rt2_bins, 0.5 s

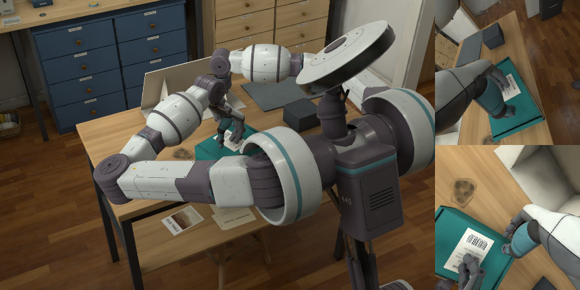R 724 -18 933, -64 -19 -74, 71 22 -67, 18, tips 20 38 154, 30 76 155, 6 76 155. L 599 52 959, -8 21 -97, -29 93 23, 53, tips 22 -21 153, 30 -96 154, 5 -93 155. Base. Camera -710 718 2101, 71 -34 -62, -45 -89 -2

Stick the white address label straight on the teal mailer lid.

0 128 127 129 128 128 128 249 129 130 128 128 128 128 128 129 128 120 125 129 129 126 127 136 128 128 128 129 129 129 128 128 128 128 128 128
